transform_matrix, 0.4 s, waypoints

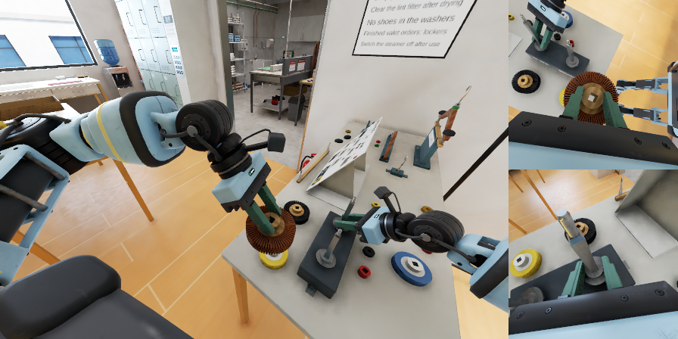R 612 -88 876, 38 65 -66, 87 -50 1, 31. L 398 89 1050, -1 -57 -82, -100 1 0, 35. Base. Camera 195 35 1323, 73 32 -60, 40 -92 0
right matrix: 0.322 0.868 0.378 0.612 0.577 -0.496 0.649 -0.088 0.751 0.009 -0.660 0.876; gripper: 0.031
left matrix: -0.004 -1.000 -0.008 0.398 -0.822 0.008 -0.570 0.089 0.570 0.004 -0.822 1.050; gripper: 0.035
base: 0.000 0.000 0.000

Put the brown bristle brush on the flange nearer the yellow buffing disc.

right matrix: 0.322 0.868 0.379 0.612 0.577 -0.497 0.648 -0.087 0.751 0.010 -0.660 0.867; gripper: 0.019
left matrix: -0.001 -1.000 -0.008 0.399 -0.822 0.005 -0.569 0.089 0.569 0.005 -0.822 1.049; gripper: 0.023
